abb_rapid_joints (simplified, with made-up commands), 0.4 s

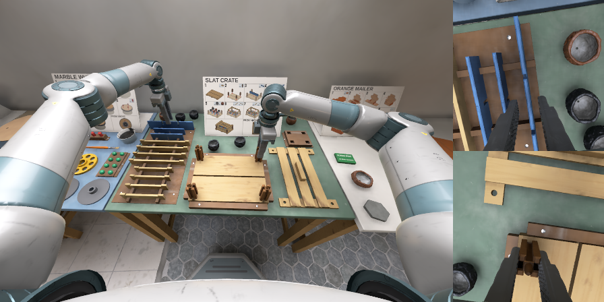R joints 78 35 -80 109 -99 96 -15, 569 -147 78, 0 0 -100, -100 3 0, 27. L joints 90 24 -101 41 -82 83 -75, 810 315 72, 0 0 -100, 100 -3 0, 30. Torso joints 688. Base. Head 0 49. Camera 136 0 586, 66 0 -75, 0 -100 0
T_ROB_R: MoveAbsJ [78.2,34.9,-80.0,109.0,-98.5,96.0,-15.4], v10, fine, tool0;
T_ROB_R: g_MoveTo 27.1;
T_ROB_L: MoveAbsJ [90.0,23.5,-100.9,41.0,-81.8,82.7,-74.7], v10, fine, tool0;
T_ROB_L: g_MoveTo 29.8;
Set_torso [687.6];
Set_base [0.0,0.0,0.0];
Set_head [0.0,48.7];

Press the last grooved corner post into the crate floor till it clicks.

T_ROB_R: MoveAbsJ [78.2,35.0,-79.8,109.1,-98.4,96.0,-15.4], v10, fine, tool0;
T_ROB_R: g_MoveTo 0.0;
T_ROB_L: MoveAbsJ [88.3,23.3,-101.0,40.5,-82.2,81.0,-74.9], v60, fine, tool0;
